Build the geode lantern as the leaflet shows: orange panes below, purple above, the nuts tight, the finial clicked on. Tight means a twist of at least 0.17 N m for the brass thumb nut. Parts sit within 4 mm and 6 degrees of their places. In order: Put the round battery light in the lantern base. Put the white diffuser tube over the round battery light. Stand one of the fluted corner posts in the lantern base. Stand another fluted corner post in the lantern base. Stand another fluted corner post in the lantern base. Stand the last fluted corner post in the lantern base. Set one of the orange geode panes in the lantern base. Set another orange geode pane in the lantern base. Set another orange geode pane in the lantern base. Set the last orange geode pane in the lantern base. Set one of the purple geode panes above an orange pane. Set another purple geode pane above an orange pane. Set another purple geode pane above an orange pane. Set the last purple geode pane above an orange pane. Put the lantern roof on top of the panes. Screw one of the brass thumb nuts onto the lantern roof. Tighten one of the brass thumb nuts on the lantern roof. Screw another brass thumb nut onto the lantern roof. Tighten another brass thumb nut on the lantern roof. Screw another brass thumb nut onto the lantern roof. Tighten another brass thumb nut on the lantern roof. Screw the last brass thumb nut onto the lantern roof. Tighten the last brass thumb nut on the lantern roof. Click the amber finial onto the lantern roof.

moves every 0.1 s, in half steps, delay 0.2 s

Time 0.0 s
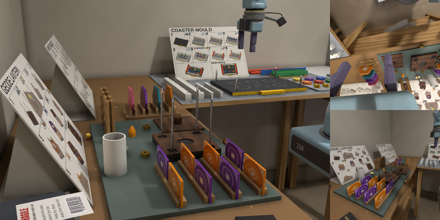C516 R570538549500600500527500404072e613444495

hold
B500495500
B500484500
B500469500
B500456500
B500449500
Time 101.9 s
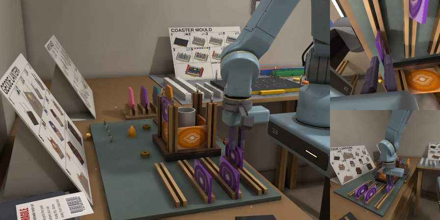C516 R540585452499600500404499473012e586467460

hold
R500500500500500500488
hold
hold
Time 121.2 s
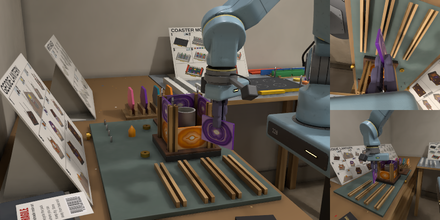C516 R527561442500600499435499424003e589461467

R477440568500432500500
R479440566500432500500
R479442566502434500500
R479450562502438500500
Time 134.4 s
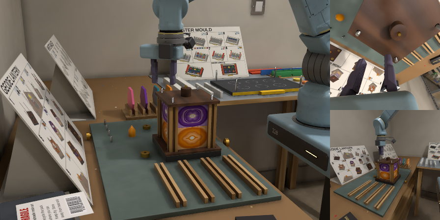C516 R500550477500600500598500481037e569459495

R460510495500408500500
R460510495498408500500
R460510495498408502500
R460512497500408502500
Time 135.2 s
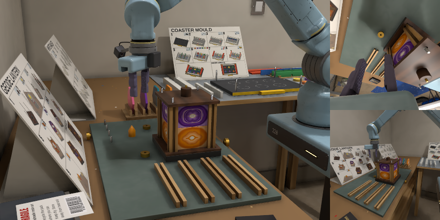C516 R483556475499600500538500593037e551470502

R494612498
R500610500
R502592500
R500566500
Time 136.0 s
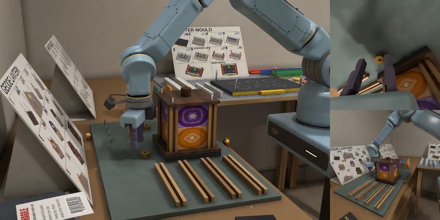C516 R481588475499600500525500597037e538485500

R510514498
R522530492
R522534488500498500500
R516528488
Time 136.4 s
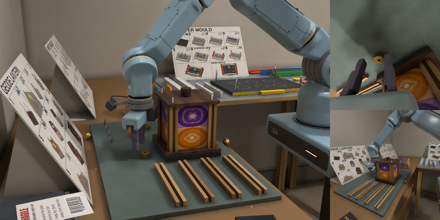C516 R484591474499600500525500597037e538485500

R510516492
R504506496
hold
hold
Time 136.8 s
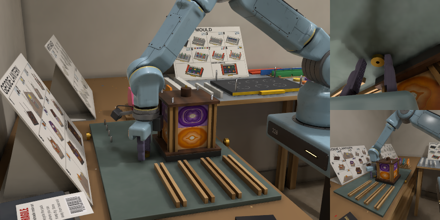C516 R486595473499600500525500597037e538486498

R500500500500500500462
hold
hold
hold
hold
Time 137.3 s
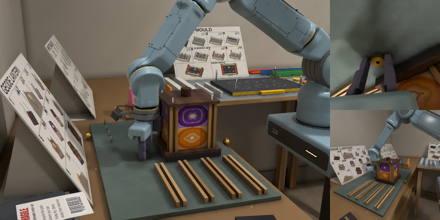C516 R486595473499600500525500597024e538486498

hold
hold
hold
R488480504
R478458508
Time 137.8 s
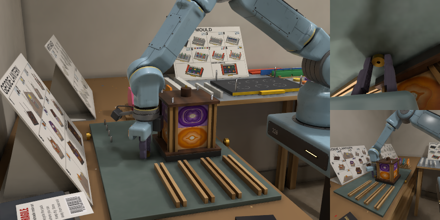C516 R486595473499600500525500597023e538486498

R480436506e518474506
R490424502e526466504
R496402500e536456509
R500392502500502500500e542450511
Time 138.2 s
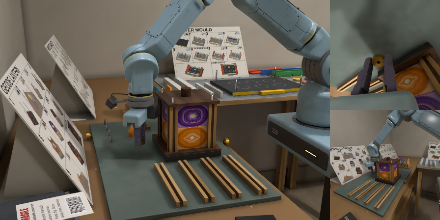C516 R482582474499600500525500597023e541481500

R508392508500510500500e546448511
R518404520500520500500e548450513
R531428538500538500500
R547454553500554498500
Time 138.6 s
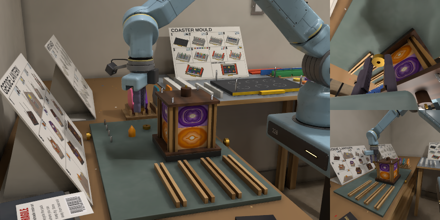C516 R484559476498600500532500595023e551470503

R553472561500562498500
R551478561500562500500
R541484547500548500500
R530488532500534500500
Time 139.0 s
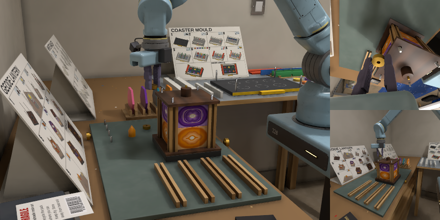C516 R495552488499600500569501572023e563460507

R516494518502518500500
R506498506502506500500
hold
hold
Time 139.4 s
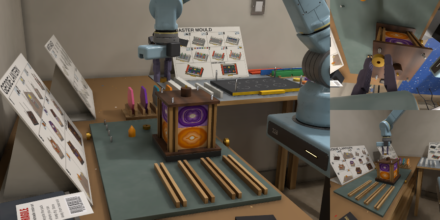C516 R499550493499600501580501560023e568457508

R498512500
R498524500
R500524500
R500518500
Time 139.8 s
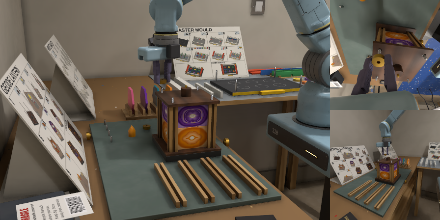C516 R499553493499600501580500560023e566458507

R500514500
R500514500
R500508500
hold
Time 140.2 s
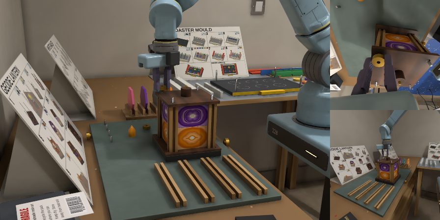C516 R499556493499600501580501560023e565459507

hold
R502502496498530500500
R504502494498562498500
R502502492500586498500
R502502490500602500500
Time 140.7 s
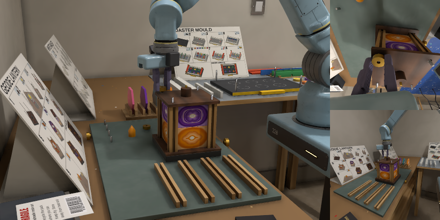C516 R499556493499600500589501546023e565459506

R500502488500610500500e505504458
R496502490500610500500e503506456
R494502490500612500500e501508458
R492502492500612500500
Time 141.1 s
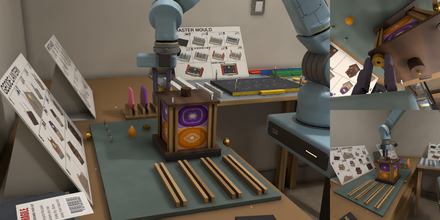C516 R499556491499600500596501472023e566460498

R490502494500612500500
R490502496500612500500
R488502498500610500500
R488502500500612500500
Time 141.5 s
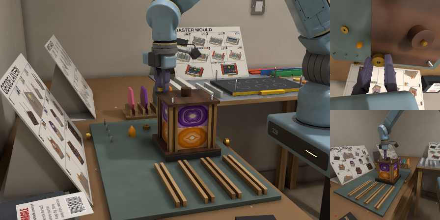C516 R498556489499600500542500409023e566462489

R488502504500612500500e497522456
R490502506500610500500e497524454
R490502508500610500500
R492502510500610500500
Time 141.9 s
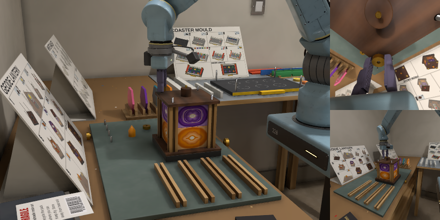C516 R495557489500600500459500409023e566466480

R494502512500610500500
R496502512500610500500
R500502514500612500500
R502502514500610500500e497536450
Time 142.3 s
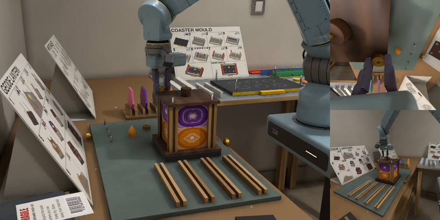C516 R494557490500600500405500470023e565471471

R504502512500610500500
R506502512502612500500
R508502510502610500500
R510502508500610500500
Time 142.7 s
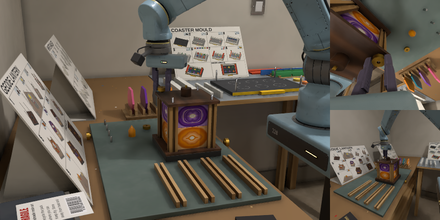C516 R494557493500600499414500552023e564480461

R512502506500610500500
R512502504502612500500
R512502502502612500500
R512502498500608500500e493566456
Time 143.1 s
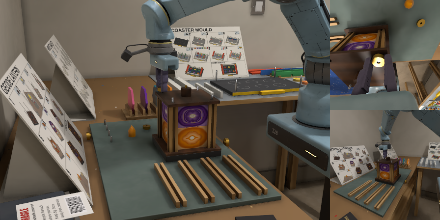C516 R496557494500600499481501598023e564490451

R510502498500588500500
R506502498500562500500
R504502498500534500500
hold
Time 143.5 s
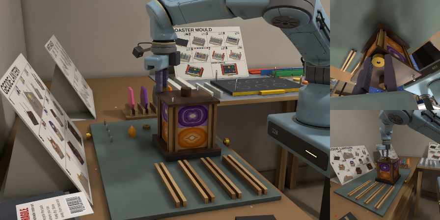C516 R498557494500600499551501586023e563501444

hold
R500502500500498500515
R500502500500498500507
hold
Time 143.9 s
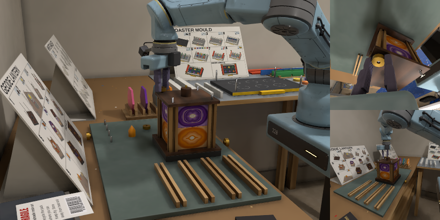C516 R498557494500600499559501581023e562502444

R500500500
R500500500500494500500
R498500504500468500500
R496500508500436500500
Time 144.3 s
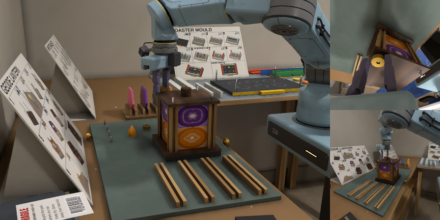C516 R498557494500600499558501581030e563502444

R492500510500410500500
R488500504500392500500
R484498500500384500500
R486498496500384500500
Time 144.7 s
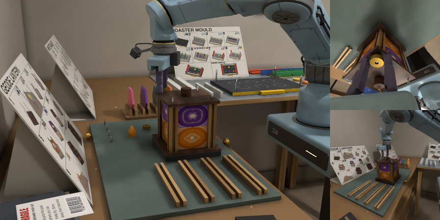C516 R497557495500600499508501600030e563491451

R486498494500384500500
R488500492500386500500
R490500488500384500500
R494498486500386500500e503466540
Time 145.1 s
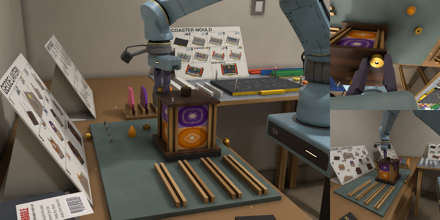C516 R494557494500600500427500569030e563479462

R498498486500384500500
R500500486500384500500
R504500486500384500500
R506500486500386500500
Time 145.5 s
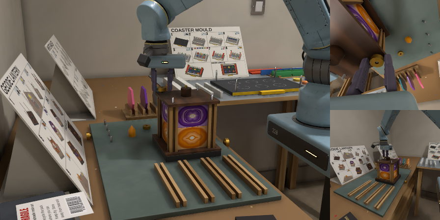C516 R493557491500600500401500487030e564472472

R510500488500386500500
R512500492500384500500
R514500494500386500500e505480536
R514500496500386500500e505482534
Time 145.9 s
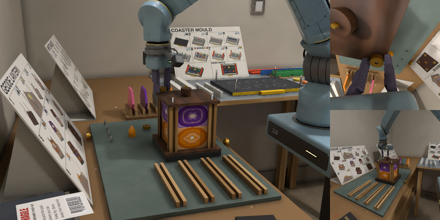C516 R495557488499600500448499415030e565465482

R514500500502384500500e505482540
R516500504500384500500e505484542
R514498506500382500500
R512498508500384500500
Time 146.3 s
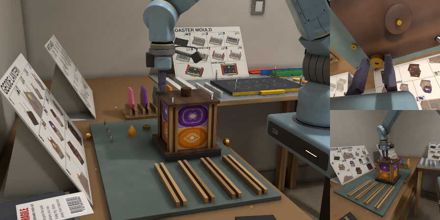C516 R498557488499600500532500405030e566462490

R508500512500388500500
R506500514500390500500
R504500514500388500500
R502500514500390500500
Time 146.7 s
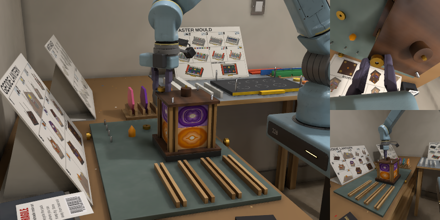C516 R500557490499600500593501464030e566459500

R498500514500390500500
R494500512500390500500e492500530
R492500508500406500500e492502522
R492502504500428500500e490504518
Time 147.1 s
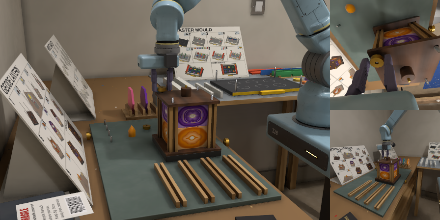C516 R500557493499600500589501546030e565459507

R494500502500456500500e494504512
hold
hold
R500500500498500500490
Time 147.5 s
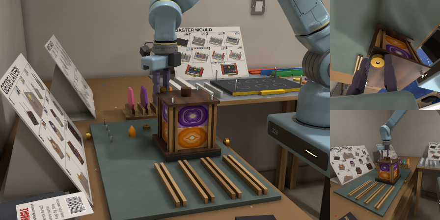C516 R498557494499600501558500581030e564459510

hold
hold
R500500500502500500492
hold
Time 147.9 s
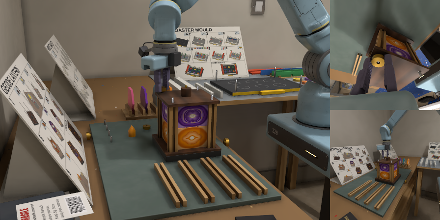C516 R498557494499600500558501581023e564459510

hold
R500500500500502498504
R502500498500524498500
R504500496500554500500
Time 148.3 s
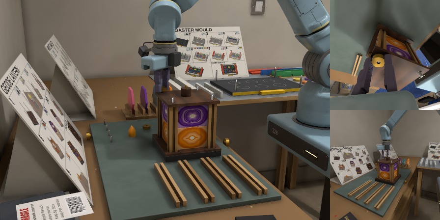C516 R498557494499600500558500581023e563460510

R504500494500582500500
R504500492500600500500
R502500490500608500500
R500500490500610500500
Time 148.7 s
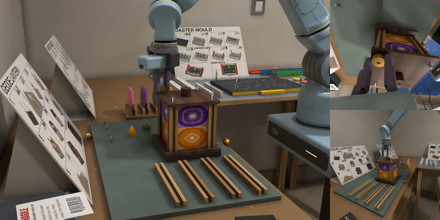C516 R499557493500600500589500545023e565459505

R498500490500612500500
R496500490500610500500e505506456
R494500492502612500500
R492500492502614500500
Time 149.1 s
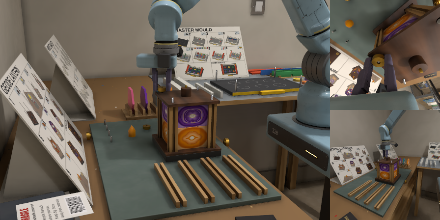C516 R499557490499600500593500463023e566460497

R490502494500616500500
R488502496500614500500
R488502500500616500500
R488502502500618500500
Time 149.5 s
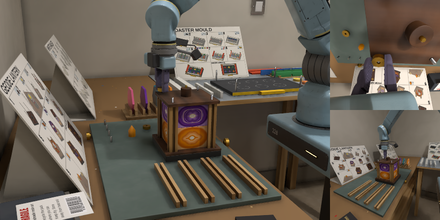C516 R497557489500600500533500405023e566462488

R488502504500616500500e497522454
R490502508500616500500e497524450
R492502510500614500500
R494502510500616500500
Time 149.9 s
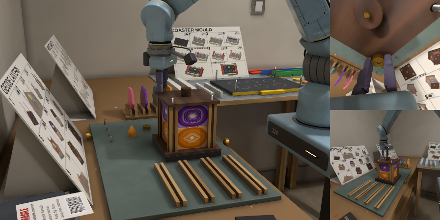C516 R495557489500600500447499415023e565467479

R496502512500616500500
R498500512500616500500
R502500512500616500500
R504500512500616500500e495542448
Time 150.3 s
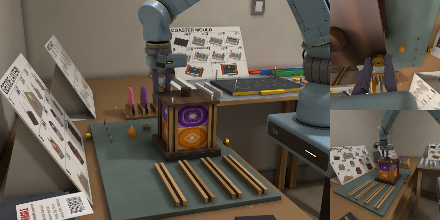C516 R494557491500600499401499488023e565473469

R506500512500614500500
R508500510502616500500
R510500508502618500500
R510500506500616500500
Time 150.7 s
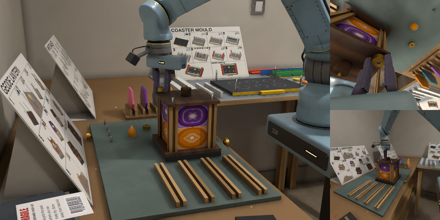C516 R495557493500600499428500570023e564482458

R512502504500616500500
R512502500500616500500
R510502498502604500500
R508500498502582500500
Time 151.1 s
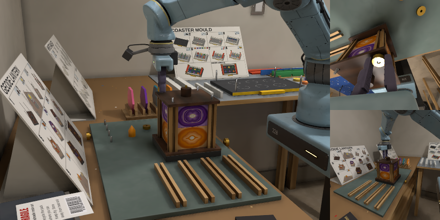C516 R497557494500600499509501600022e563494448

R506500498500554500500
R502500500500524500500
hold
hold
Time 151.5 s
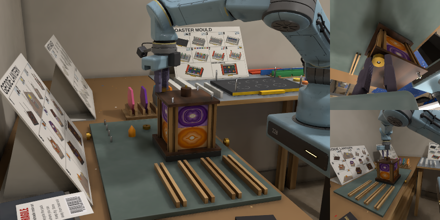C516 R498557494500600499558501581022e563501444

R500500500500500500514
R500500500500500500507
hold
hold
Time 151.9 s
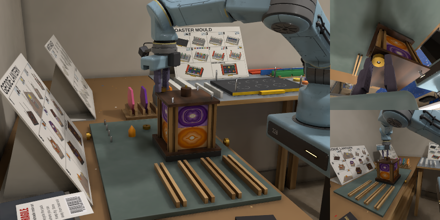C516 R498557494500600499559501581029e563501444

R500502502500486500500
R498502506500454500500e500480512
R494500510500424500500
R490500506500402500500
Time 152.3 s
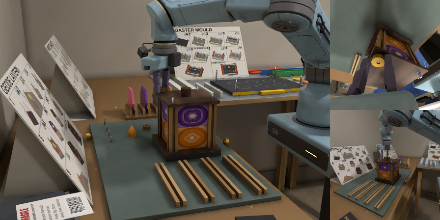C516 R498557494500600499545501589029e563499445

R486498502500388500500
R486498498500384500500
R486500496500384500500
R488500492500384500500
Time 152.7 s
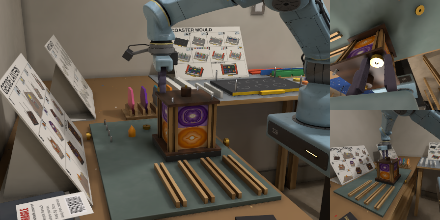C516 R495557495500600500466500594029e563486455

R490498490500384500500
R492498488500384500500
R494500486500384500500e503468542
R498500486500384500500
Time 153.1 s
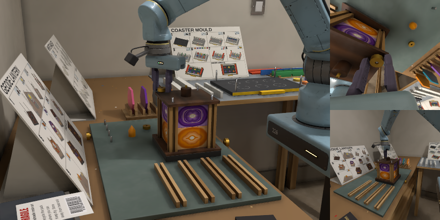C516 R493557493500600500406500533029e564476466

R502500486500384500500
R504498486500384500500
R508500488500384500500
R510500490500384500500
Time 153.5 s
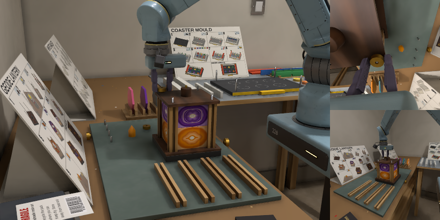C516 R493557490500600500415499448029e565469475

R512500492500386500500
R514500494500384500500e507480534
R516500498500384500500
R514500500500384500500
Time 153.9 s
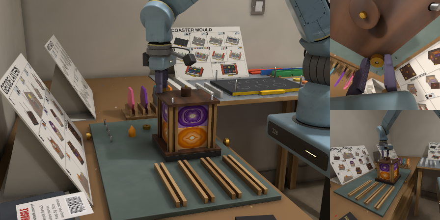C516 R496557488500600500487499401029e566464485

R512498504500386500500
R512498508500384500500
R512500510500386500500
R510502512500388500500
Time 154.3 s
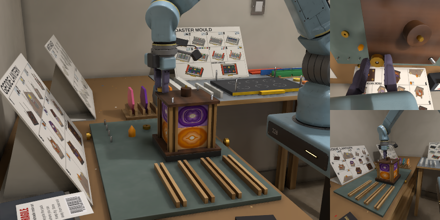C516 R499557489500600500568500427029e566461494

R506500512500390500500
R502498514500390500500e498496532
R498500514500388500500e496498530
R496500514500388500500e493500534
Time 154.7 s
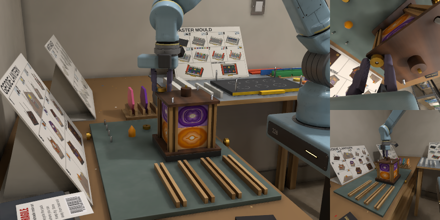C516 R500557492500600500600500503029e566459502

R494500512498394500500e491500534
R492500508498414500500
R492502502500438500500
R496500500500468500500
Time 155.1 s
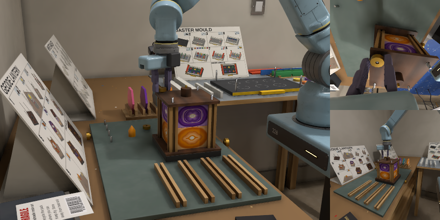C516 R499557494499600500569501572029e564459509

hold
hold
hold
R500500500500502500490
